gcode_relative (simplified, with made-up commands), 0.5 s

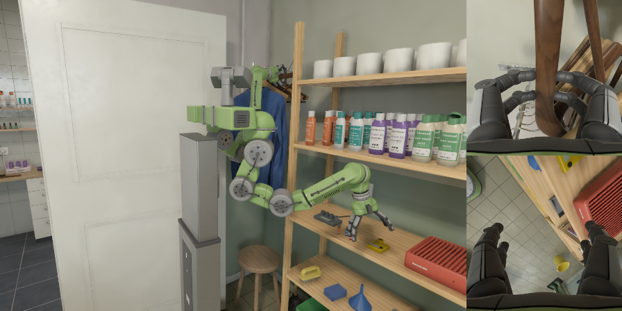R 443 -466 1080, 30 -13 -95, 84 -44 32, 126, tips 18 -74 147, 18 74 147, -18 74 147, -18 -74 147. L 588 316 1745, 97 25 0, 2 -7 -100, 25, tips 18 22 129, 18 -19 130, -18 -19 130, -18 22 130. Camera -483 -1066 1580, 45 87 -20, 89 -46 1

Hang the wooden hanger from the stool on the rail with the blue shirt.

T2 G91 G1 X-0.1 Y-0.4 Z-5.2 A0.5 B0.5 C-0.2 S9.6
